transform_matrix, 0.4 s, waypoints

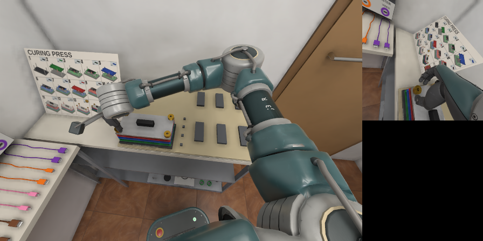R 485 124 127, 1 1 -100, 87 50 1, 36, tips 15 22 124, 24 72 126, 6 72 125, -10 40 66, -21 39 59. Base. Head -17 53. Camera 124 -23 567, 57 -17 -80, -29 -96 0
matrix: -0.501 0.865 0.008 0.485 0.865 0.501 0.007 0.124 0.001 0.010 -1.000 0.127; gripper: 0.036; thumb: 0.015 0.022 0.124; index: 0.024 0.072 0.126; middle: 0.006 0.072 0.125; ring: -0.010 0.040 0.066; little: -0.021 0.039 0.059
base: 0.000 0.000 0.000
head: -0.299 0.931

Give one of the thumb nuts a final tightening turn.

matrix: -0.838 0.546 0.003 0.470 0.546 0.838 0.002 0.092 -0.002 0.003 -1.000 0.135; gripper: 0.032; thumb: 0.015 0.023 0.125; index: 0.024 0.070 0.125; middle: 0.006 0.071 0.126; little: -0.021 0.039 0.060
head: -0.297 0.931
